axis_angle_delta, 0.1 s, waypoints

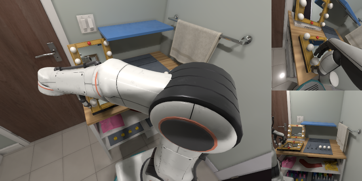R 492 226 86, -2 -1 -100, 81 -58 -1, 50, tips 22 31 177, 34 102 178, 9 102 178, -14 57 93, -30 55 84. Base. Head -20 45. Camera 17 130 584, 67 -24 -71, -34 -94 0

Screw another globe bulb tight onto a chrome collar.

position: 0.0 -0.1 0.1; rotation: 0.03 -0.03 1.00 24.0; gripper: 5.0; thumb: 0.0 0.0 0.0; ring: 0.0 0.0 -0.1; little: 0.0 0.0 0.0
base: 0.0 0.0 0.0
head: 0.1 0.0
